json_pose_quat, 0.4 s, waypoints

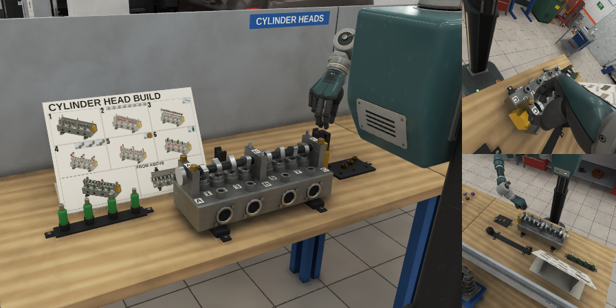R 455 -168 218, 1 0 -100, -42 91 0, 34, tips 16 21 125, 24 70 125, 6 69 125, -10 40 66, -22 39 59. Base. Camera -424 636 640, 79 -45 -42, -48 -88 3
{"arm": {"position": [0.455, -0.168, 0.218], "rotation": [0.007, -0.216, 0.976, 0.001], "gripper": 0.034, "thumb": [0.016, 0.021, 0.125], "index": [0.024, 0.070, 0.125], "middle": [0.006, 0.069, 0.125], "ring": [-0.010, 0.040, 0.066], "little": [-0.022, 0.039, 0.059]}, "base": [0.000, 0.000, 0.000]}

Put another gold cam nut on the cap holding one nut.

{"arm": {"position": [0.476, -0.217, 0.189], "rotation": [0.005, -0.427, 0.904, 0.000], "gripper": 0.030, "thumb": [0.016, 0.024, 0.125], "little": [-0.021, 0.039, 0.059]}, "base": [0.000, 0.000, 0.001]}
